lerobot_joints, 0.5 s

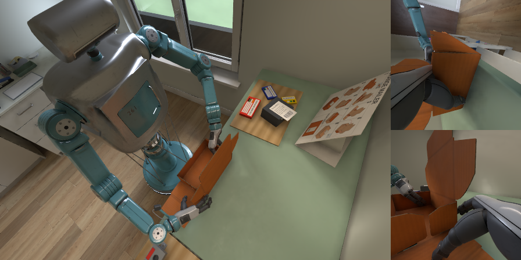R joints 20 19 -1 61 93 -70 -49, 470 -189 787, -14 75 -65, 86 42 30, 96, tips 22 -11 122, 20 96 126, 4 107 126. L joints 40 36 -70 94 47 -24 -57, 485 72 782, 65 -8 -76, 11 99 -1, 10, tips 17 -38 125, 21 -62 124, 4 -64 124. Torso joints 332. Base. Camera 655 -280 1638, -36 41 -84, 87 47 -15
{"right_j1.pos": 20.3, "right_j2.pos": 19.2, "right_j3.pos": -1.3, "right_j4.pos": 61.4, "right_j5.pos": 93.1, "right_j6.pos": -69.6, "right_j7.pos": -49.1, "right_grip.pos": 100, "right_thumb_x.pos": 21.6, "right_thumb_y.pos": -10.9, "right_thumb_z.pos": 122.0, "right_index_x.pos": 20.3, "right_index_y.pos": 96.4, "right_index_z.pos": 126.1, "right_middle_x.pos": 3.9, "right_middle_y.pos": 107.0, "right_middle_z.pos": 125.7, "left_j1.pos": 40.3, "left_j2.pos": 35.9, "left_j3.pos": -70.1, "left_j4.pos": 93.5, "left_j5.pos": 47.1, "left_j6.pos": -24.2, "left_j7.pos": -56.8, "left_grip.pos": 10, "left_thumb_x.pos": 16.8, "left_thumb_y.pos": -38.4, "left_thumb_z.pos": 125.1, "left_index_x.pos": 21.0, "left_index_y.pos": -61.9, "left_index_z.pos": 123.6, "left_middle_x.pos": 3.9, "left_middle_y.pos": -64.3, "left_middle_z.pos": 123.8, "t1.pos": 331.7, "forward.pos": 0.0, "left.pos": 0.0, "turn_left.pos": 0.0}

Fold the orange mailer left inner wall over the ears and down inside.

{"right_j1.pos": 20.1, "right_j2.pos": 19.3, "right_j3.pos": -1.2, "right_j4.pos": 61.9, "right_j5.pos": 93.0, "right_j6.pos": -69.6, "right_j7.pos": -49.0, "right_grip.pos": 97, "right_thumb_x.pos": 12.6, "right_thumb_y.pos": -7.2, "right_thumb_z.pos": 122.7, "right_index_x.pos": 22.0, "right_index_y.pos": 93.1, "right_index_z.pos": 127.1, "right_middle_x.pos": 3.6, "right_middle_y.pos": 106.8, "right_middle_z.pos": 125.3, "left_j1.pos": 40.4, "left_j2.pos": 36.1, "left_j3.pos": -70.2, "left_j4.pos": 93.9, "left_j5.pos": 47.1, "left_j6.pos": -24.4, "left_j7.pos": -56.6, "left_grip.pos": 0, "left_thumb_x.pos": 16.3, "left_thumb_y.pos": -51.3, "left_thumb_z.pos": 120.7, "left_index_x.pos": 21.0, "left_index_y.pos": -62.0, "left_index_z.pos": 123.5, "left_middle_x.pos": 3.6, "left_middle_y.pos": -63.8, "left_middle_z.pos": 123.8, "t1.pos": 330.5, "forward.pos": -0.1, "left.pos": 0.0, "turn_left.pos": 0.0}
